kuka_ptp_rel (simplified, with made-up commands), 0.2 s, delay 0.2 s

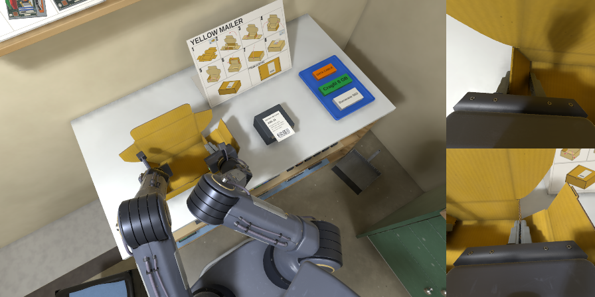R joints -48 72 -50 122 1 -50 33, 551 -131 60, 87 4 -49, 4 -100 0, 2. L joints -32 56 -27 99 -39 7 51, 574 94 34, 48 -1 -88, -3 -100 -1, 37. Torso joints 581. Base. Camera 119 29 1078, 36 -18 -92, -52 -86 -3

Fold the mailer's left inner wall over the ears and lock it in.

R: GRIP(0.0)
L: PTP_REL {A1 -0.26, A2 0.08, A3 -0.25, A4 -0.01, A5 0.06, A6 0.09, A7 0.12}
L: GRIP(40.2)
